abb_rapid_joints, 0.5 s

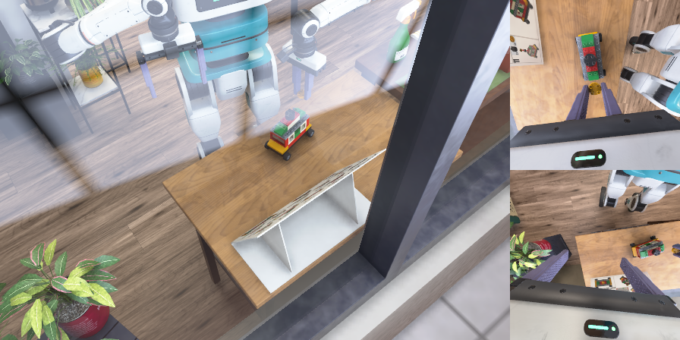R joints 99 50 -67 113 -71 115 -112, 376 -226 372, 0 0 -100, 0 100 0, 128. L joints 98 43 -102 125 -89 82 20, 353 150 180, 0 1 -100, -87 -49 0, 30. Torso joints 391. Base. Camera 1314 -307 1215, -57 17 -81, 34 94 -5
T_ROB_R: MoveAbsJ [99.5,50.4,-67.0,112.9,-71.3,115.0,-112.1], vmax, fine, tool0;
T_ROB_R: g_MoveTo 128.0;
T_ROB_L: MoveAbsJ [98.0,42.8,-102.1,124.6,-88.8,81.7,20.1], vmax, fine, tool0;
T_ROB_L: g_MoveTo 30.2;
Set_torso [390.8];
Set_base [0.0,0.0,0.0];

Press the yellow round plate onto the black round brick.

T_ROB_R: MoveAbsJ [99.5,50.5,-67.0,112.8,-71.2,115.0,-112.2], vmax, fine, tool0;
T_ROB_L: MoveAbsJ [94.8,30.8,-101.4,113.1,-89.7,80.3,20.9], vmax, fine, tool0;
T_ROB_L: g_MoveTo 20.2;
Set_base [0.0,-0.1,0.0];
